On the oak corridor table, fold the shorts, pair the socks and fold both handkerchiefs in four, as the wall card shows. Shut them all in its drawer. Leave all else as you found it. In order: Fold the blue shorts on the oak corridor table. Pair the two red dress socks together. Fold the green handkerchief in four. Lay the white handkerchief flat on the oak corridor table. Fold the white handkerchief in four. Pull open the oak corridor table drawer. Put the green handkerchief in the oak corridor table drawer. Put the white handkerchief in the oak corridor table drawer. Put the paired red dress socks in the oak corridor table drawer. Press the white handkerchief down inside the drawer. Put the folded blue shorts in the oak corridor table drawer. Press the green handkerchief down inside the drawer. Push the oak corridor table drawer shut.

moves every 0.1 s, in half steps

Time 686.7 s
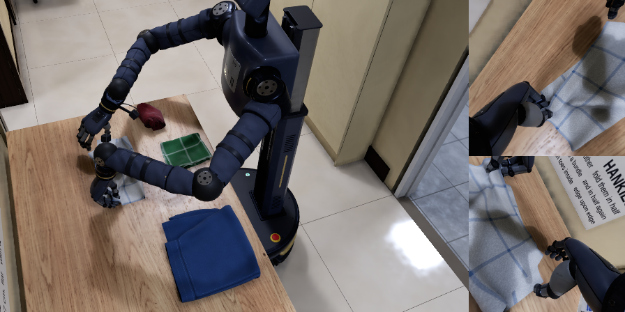C548 R396804534483598511436498423067t515506624i521588626m504588625r488589621l473590609e434759627 L423805474546588509587453518000t514456624i523449626m503452626r488453622l472451609e497748445

R500514500
hold
hold
hold
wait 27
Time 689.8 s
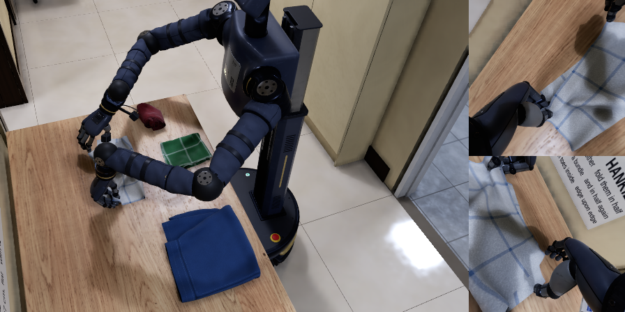C548 R396805534483598511437498423067t515506624i521588626m504588625r488589621l473590609e435759627 L423805474546588509587453518000t514456624i523449626m503452626r488453622l472451609e497748445

R499506504500496500500
R496514505502494501500
R496518505502494501500
R500516500500496500500
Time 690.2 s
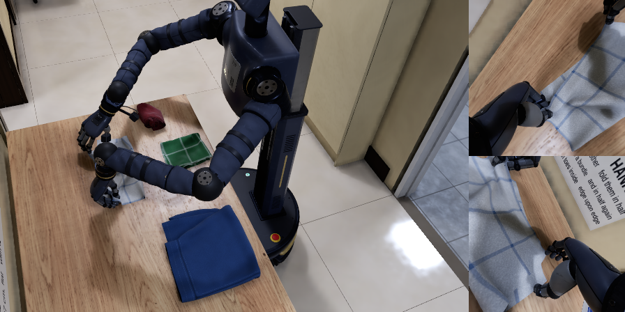C548 R396808535482598511440498420067t515506624i521588626m504588625r488589621l473590609e435760628 L423805474546588509587453518000t514456624i523449626m503452626r488453622l472451609e497748445

R500510500
hold
hold
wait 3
Rt501501501 L501494503
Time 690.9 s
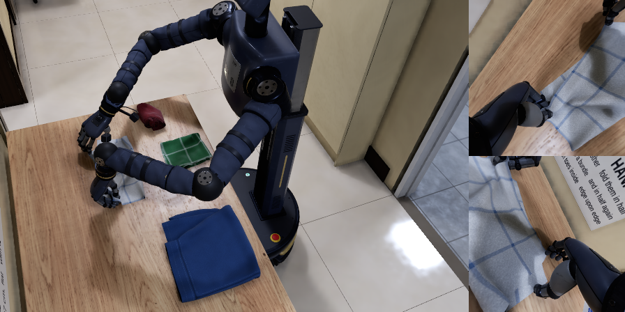C548 R396808535482598511440498420067t515505624i521587626m504588625r488589621l473590609e435760628 L423805474546588509587453518000t514456624i523449626m503452626r488453622l472451609e497748445

L502488505499502502500
L502482507
L503478510499502502500
Rt501503500i500499500m500499500r500494500l500495500 L502476511499502502500
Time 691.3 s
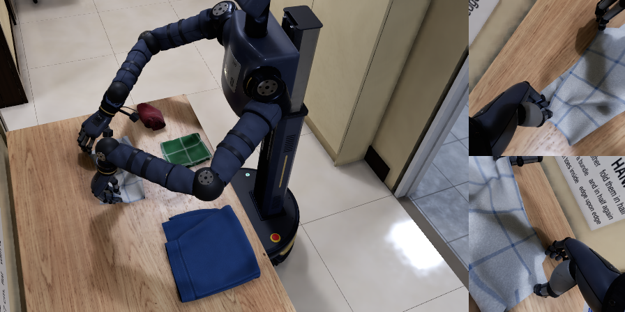C548 R396808535482598511440498420067t515506625i521588626m504588625r488588621l473589609e435760628 L424801476545589508588455516000t514456624i523449626m503452626r488453622l472451609e498747445

Rt501507500i500497500m500498500 L503476510499502502500
Rt501510500i500495500m500497500 L503478508499502502500
Rl500499500 L503482508
Rt501506500m500497500r500497500l500498500 L502488507502502501500
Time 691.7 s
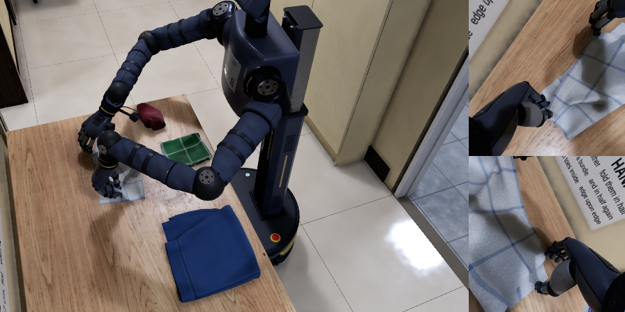C548 R396808535482598511440498420058t514512625i521584626m504585625r488583621l473584609e435760628 L424796478543590507588456516000t514456624i523449626m503452626r488453622l472451609e498745444

Ri500497500m500497500r500496500l500496500 L500492504
Rt501502500i500498500m500497500r500496500l500496500 L499496502
Rt501501500r500497500l500497500
Rr500497500l500498500
Rm500499500
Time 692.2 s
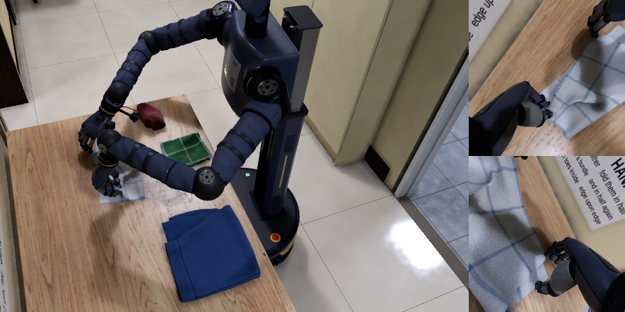C548 R396808535482598511440498420055t514512625i521582626m504582625r488577621l473579609e435760628 L424796478543590507589456515000t514456624i523449626m503452626r488453622l472451609e498745444

Ri500499500l500499500
Rt501503500i500497500m500498500l500499500
R500506504500508500500t501514498i500492499m500496499 L497500503
R500504506500516500500t502526495i500486498m500493498r500499500l500499500 L496500505499502502500
R500504506500518500500t503534491i500482497m500490498r500497500l500497500 L495500507
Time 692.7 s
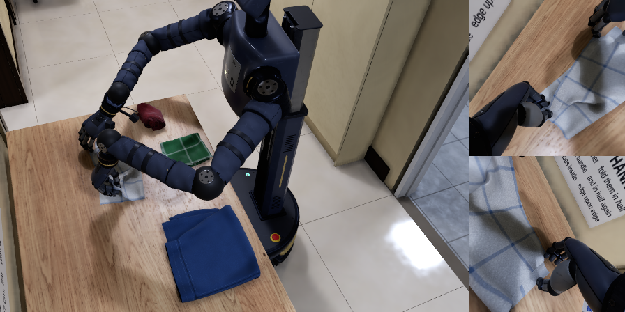C548 R396808535483598512435498424037t515524623i521575625m504577624r488576621l473578609e435761627 L424796479543590507589456514000t514456624i523449626m503452626r488453622l472451609e498745444

R500504506500520500500t503526492i500483497m500489498r500494500l500494500 L495502507
R500502506500520500500t499485504i500504502m500500502r500499500l500499500e498502493 L495502507
R500500506500520500500i500512503m500503502 L497500507500502500500
R500500506500518500500i500515503l500502500 L497500507
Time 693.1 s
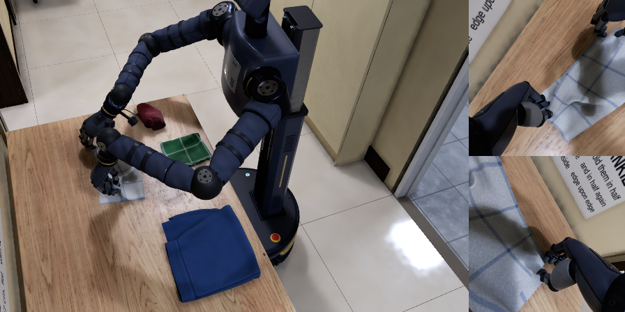C548 R396808537485598514425498434026t516529623i521567624m504572625r488574621l472576609e435762626 L423796480543590507589457514000t514456624i523449626m503452626r488453622l472451609e497745445

R499502504500512500500i501512501
Rt500496501i501508501
R500504500t500496500
R500500500500500500500i500501500
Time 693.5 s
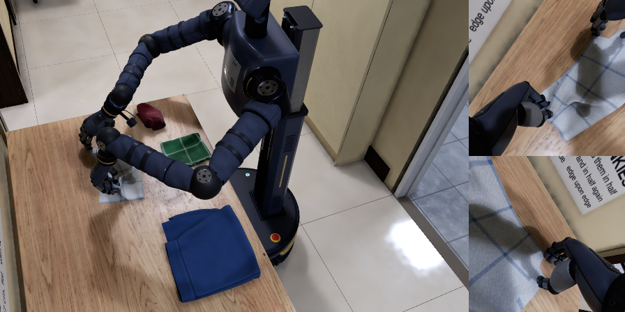C548 R396808537485598515422497438040t515521624i521578626m504573625r488574621l472576609e436762625 L423796481543590506589457513000t514456624i523449626m503452626r488453622l472451609e496745445

hold
Ri500498500
Rt500501500i500497500
Ri500496500
Ri500496500
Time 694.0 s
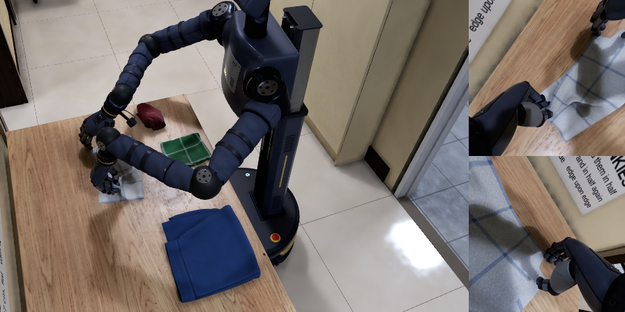C548 R395808537485598514422497438040t515520624i521577626m504573625r488574621l472576609e436762625 L423796481543590506589457513000t514456624i523449626m503452626r488453622l472451609e496745445

Ri500496500
hold
Ri500497499
hold
R500496500
R500484500i500501500
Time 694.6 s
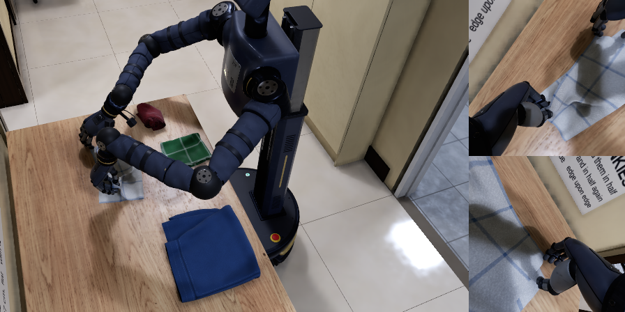C548 R396808537485598515422497438038t515520624i521572625m504573625r488574621l472576609e436762625 L423796481543590506589457513000t514456624i523449626m503452626r488453622l472451609e496745445

R500474500500496500500
R500478500500482500500
R500486496500470500500
R500492494500464500500
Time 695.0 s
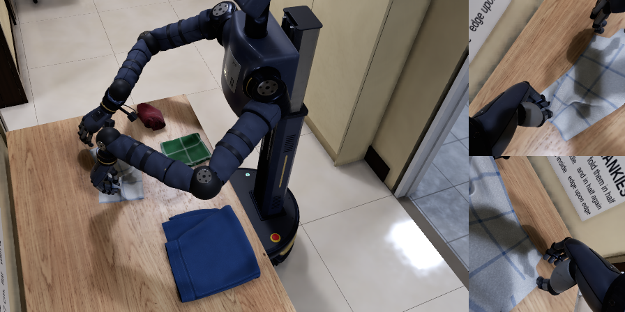C548 R396804536484598513430498429038t515520624i521573625m504573625r488574621l472576609e435760627 L423796481543590506589457513000t514456624i523449626m503452626r488453622l472451609e496745445

R499494491498464499500
R500494489499464497500i500501500
R500496489501466498500
R499498487501466498500
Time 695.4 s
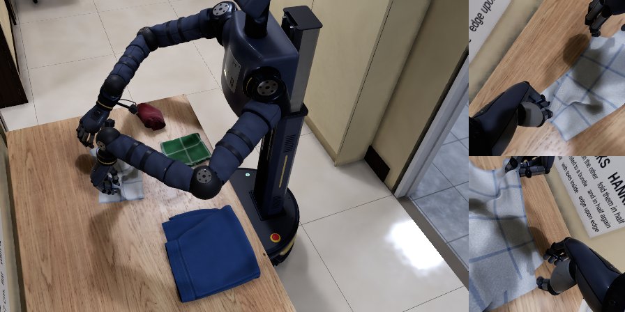C548 R395802534482598508451498413038t515520624i521573625m504573625r488574621l472576609e434757630 L423796481543590506589457513000t514456624i523449626m503452626r488453622l472451609e496745445

R499498487499464497500
R501498487498464499500
R500500489498464499500e494484500
R500502489499464497500
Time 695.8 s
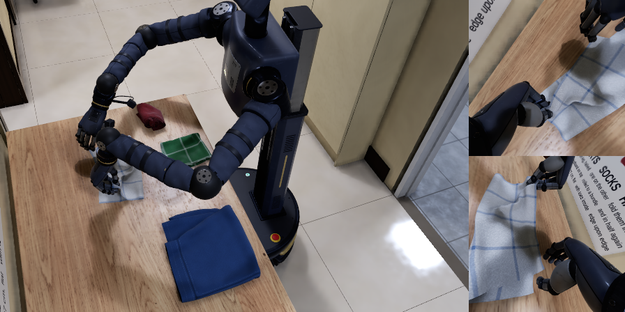C548 R395802531481598503475498403039t515520624i521574625m504573625r488574621l472576609e432754629 L423796481543590506589457513000t514456624i523449626m503452626r488453622l472451609e496745445

R498502489499466497500
R500504489501466498500
R498502489499464497500
R498504489499464497500
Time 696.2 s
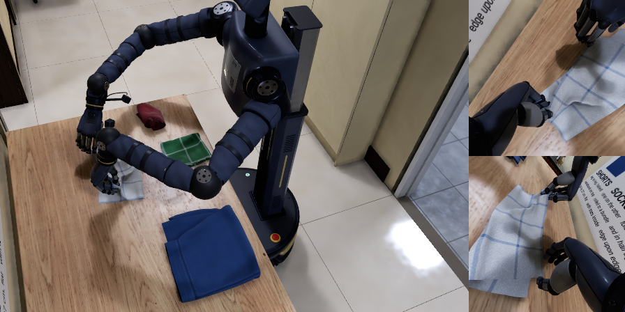C548 R395803528483599498501498400039t515520624i521574625m504573625r488574621l472576609e432753626 L423796481543590506589457513000t514456624i523449626m503452626r488453622l472451609e496745445

R500506489498466499500
R500506489498468499500
R500506489499472497500
R498504493500480500500
